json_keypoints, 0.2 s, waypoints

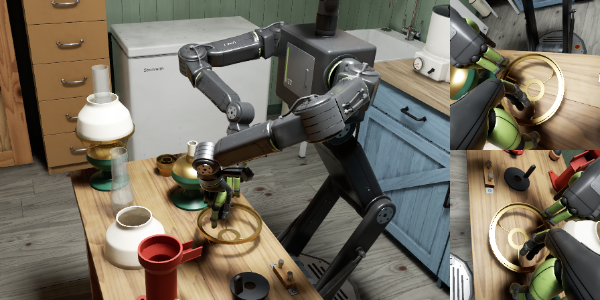R 329 101 121, -19 -18 -96, 63 73 -26, 47, tips 15 16 124, 23 78 125, 6 78 125, -10 40 66, -21 39 60. L 445 229 117, 16 19 -97, 64 73 25, 44, tips 15 -18 125, 24 -76 125, 7 -77 126, -10 -40 66, -22 -39 60. Base. Camera 879 1259 939, -35 -81 -48, -92 38 4
{"right": {"points": [351.5, 122.5, 237.0, 307.4, 76.0, 130.1, 350.0, 125.2, 112.4], "thumb": [14.8, 15.6, 124.3], "index": [23.4, 78.0, 125.1], "middle": [6.5, 77.9, 125.3], "ring": [-9.8, 39.9, 65.8], "little": [-21.5, 38.8, 59.8]}, "left": {"points": [425.3, 206.0, 233.2, 465.2, 251.9, 125.0, 424.3, 205.5, 109.0], "thumb": [15.3, -17.6, 124.7], "index": [23.6, -76.4, 125.2], "middle": [6.8, -76.5, 125.7], "ring": [-9.7, -40.2, 66.2], "little": [-21.6, -39.4, 59.8]}, "base": [0.0, 0.0, 0.000]}

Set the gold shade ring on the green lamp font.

{"right": {"points": [349.6, 123.1, 237.4, 305.7, 76.6, 130.4, 348.0, 125.6, 112.8], "thumb": [14.8, 15.7, 124.3], "index": [23.3, 77.9, 125.1], "middle": [6.5, 77.2, 125.2], "ring": [-9.8, 40.2, 65.6], "little": [-21.7, 38.8, 59.5]}, "left": {"points": [424.0, 206.8, 233.8, 464.1, 252.8, 125.6, 423.1, 206.1, 109.6], "thumb": [15.4, -17.7, 124.7], "middle": [6.7, -76.5, 125.7], "little": [-21.2, -39.6, 59.3]}}
